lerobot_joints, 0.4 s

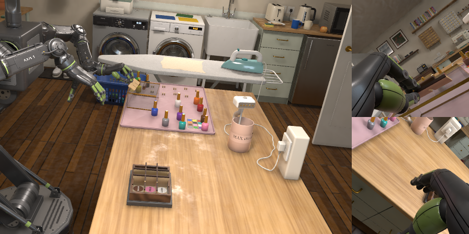R joints 141 86 -120 131 84 -73 39, 387 -313 1057, 0 0 -100, 99 15 0, 96, tips 15 -12 123, 21 106 124, 4 106 125, -13 107 122, -28 104 102. L joints 71 67 -105 129 -38 -64 113, 508 227 959, 79 -7 -60, -60 5 -80, 0, tips 15 -37 125, 23 -51 126, 6 -53 125, -10 -40 62, -21 -39 56. Torso joints 397. Base. Camera 644 -1650 1626, 6 91 -41, 99 -2 11
{"right_j1.pos": 141.0, "right_j2.pos": 85.8, "right_j3.pos": -120.2, "right_j4.pos": 131.0, "right_j5.pos": 83.6, "right_j6.pos": -73.4, "right_j7.pos": 38.5, "right_grip.pos": 100, "right_thumb_x.pos": 15.0, "right_thumb_y.pos": -12.0, "right_thumb_z.pos": 123.1, "right_index_x.pos": 21.1, "right_index_y.pos": 105.7, "right_index_z.pos": 124.2, "right_middle_x.pos": 4.0, "right_middle_y.pos": 106.3, "right_middle_z.pos": 125.3, "right_ring_x.pos": -12.5, "right_ring_y.pos": 106.7, "right_ring_z.pos": 121.6, "right_little_x.pos": -28.1, "right_little_y.pos": 104.4, "right_little_z.pos": 102.2, "left_j1.pos": 70.6, "left_j2.pos": 67.5, "left_j3.pos": -105.2, "left_j4.pos": 128.8, "left_j5.pos": -38.0, "left_j6.pos": -64.4, "left_j7.pos": 112.7, "left_grip.pos": 0, "left_thumb_x.pos": 14.7, "left_thumb_y.pos": -37.4, "left_thumb_z.pos": 124.6, "left_index_x.pos": 23.1, "left_index_y.pos": -51.2, "left_index_z.pos": 125.8, "left_middle_x.pos": 6.2, "left_middle_y.pos": -53.0, "left_middle_z.pos": 124.5, "left_ring_x.pos": -9.8, "left_ring_y.pos": -40.0, "left_ring_z.pos": 62.1, "left_little_x.pos": -20.8, "left_little_y.pos": -39.2, "left_little_z.pos": 56.3, "t1.pos": 396.8, "forward.pos": 0.0, "left.pos": 0.0, "turn_left.pos": 0.0}

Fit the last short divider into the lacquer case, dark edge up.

{"right_j1.pos": 141.0, "right_j2.pos": 85.8, "right_j3.pos": -120.2, "right_j4.pos": 131.0, "right_j5.pos": 83.6, "right_j6.pos": -73.4, "right_j7.pos": 38.5, "right_grip.pos": 100, "right_thumb_x.pos": 14.9, "right_thumb_y.pos": -12.0, "right_thumb_z.pos": 123.1, "right_index_x.pos": 21.1, "right_index_y.pos": 105.6, "right_index_z.pos": 124.3, "right_middle_x.pos": 3.9, "right_middle_y.pos": 106.3, "right_middle_z.pos": 125.3, "right_ring_x.pos": -12.6, "right_ring_y.pos": 106.7, "right_ring_z.pos": 121.6, "right_little_x.pos": -28.2, "right_little_y.pos": 104.3, "right_little_z.pos": 102.2, "left_j1.pos": 71.7, "left_j2.pos": 68.3, "left_j3.pos": -104.3, "left_j4.pos": 130.0, "left_j5.pos": -36.0, "left_j6.pos": -63.8, "left_j7.pos": 111.1, "left_grip.pos": 0, "left_thumb_x.pos": 16.7, "left_thumb_y.pos": -50.4, "left_thumb_z.pos": 120.0, "left_index_x.pos": 22.1, "left_index_y.pos": -47.7, "left_index_z.pos": 123.5, "left_middle_x.pos": 6.0, "left_middle_y.pos": -50.7, "left_middle_z.pos": 123.3, "left_ring_x.pos": -9.8, "left_ring_y.pos": -39.9, "left_ring_z.pos": 58.1, "left_little_x.pos": -20.7, "left_little_y.pos": -39.2, "left_little_z.pos": 53.0, "t1.pos": 396.8, "forward.pos": 0.0, "left.pos": -0.1, "turn_left.pos": 0.0}
